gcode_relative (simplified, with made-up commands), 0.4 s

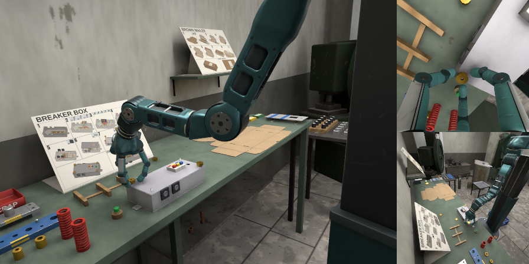R 513 213 76, 0 0 -100, -97 -24 0, 36, tips 0 -26 153, 23 13 152, -23 13 152. Base. Camera -240 487 433, 78 -57 -27, -60 -80 -6

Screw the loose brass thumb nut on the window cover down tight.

G91 G1 X-0.2 Y-0.1 Z-0.3 A0.0 B0.0 C0.0 S11.5
M100 (thumb) 0.0 14.5 -0.9
M100 (index) -10.7 -6.5 0.2
M100 (middle) 10.0 -6.2 0.1
